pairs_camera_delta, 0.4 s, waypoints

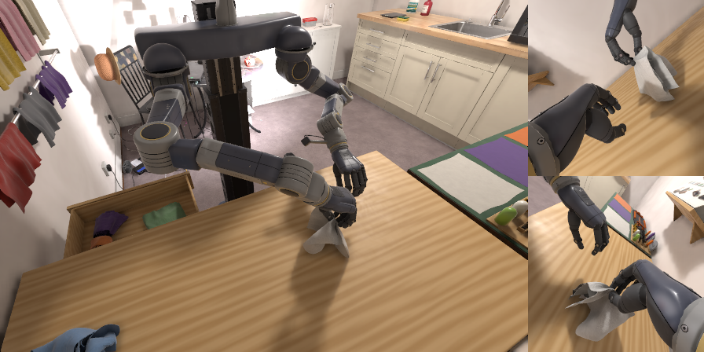R 186 110 663, 11 72 69, 95 -28 14, 2, tips 16 40 123, 21 57 125, 4 57 125, -13 53 121, -27 55 109. L 260 54 789, 13 95 30, -22 -27 94, 29, tips 15 -25 124, 21 -69 125, 4 -69 125, -13 -69 122, -28 -71 110. Base. Camera 1449, -3 -74 -67

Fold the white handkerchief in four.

R: position x=-17 y=-22 z=-21 rotation rx=+0.6 ry=+2.5 rz=+0.8 grip=-2 thumb thumb_x=+0 thumb_y=+6 thumb_z=-2 index index_x=+0 index_y=-5 index_z=-1 middle middle_x=+0 middle_y=+0 middle_z=-1 ring ring_x=+0 ring_y=+0 ring_z=+0 little little_x=+0 little_y=+0 little_z=+0 | L: position x=-1 y=+0 z=+0 rotation rx=-0.1 ry=-0.1 rz=-0.2 grip=-1 thumb thumb_x=-1 thumb_y=+0 thumb_z=+0 index index_x=+0 index_y=+1 index_z=+0 middle middle_x=+0 middle_y=+1 middle_z=+0 ring ring_x=+0 ring_y=+2 ring_z=+0 little little_x=+0 little_y=+1 little_z=+0 | base forward=+0 left=+0 turn_left=+0.0
